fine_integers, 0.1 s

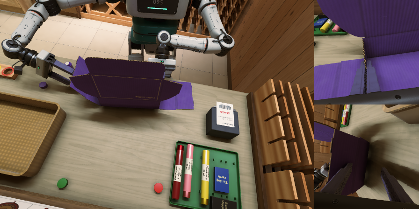R 523 -359 919, 21 85 -49, -1 -50 -87, 76. L 564 17 892, 82 -3 -57, -2 -100 2, 2. Base. Camera 976 -53 1555, -47 8 -88, 1 100 8
52344,-35893,91926,-20845,1387,-2137,7606,56378,1728,89177,27618,-154,14410,245,0,0,0

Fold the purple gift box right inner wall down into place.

52398,-33036,93230,-20868,1141,-1722,7627,56375,1726,88987,27765,-296,14500,0,-1,1,0
